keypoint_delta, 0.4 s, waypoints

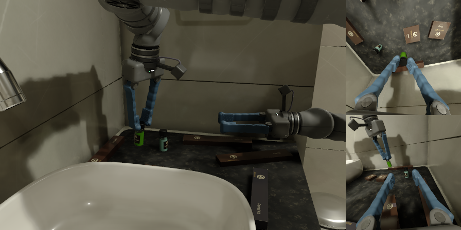R 143 319 854, -100 0 5, 5 -2 100, 52. L -81 285 770, -11 99 12, -64 2 -77, 21. Camera 413, 0 33 94, 100 0 0

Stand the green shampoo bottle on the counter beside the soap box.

R500500500 L439555486541502485509504456
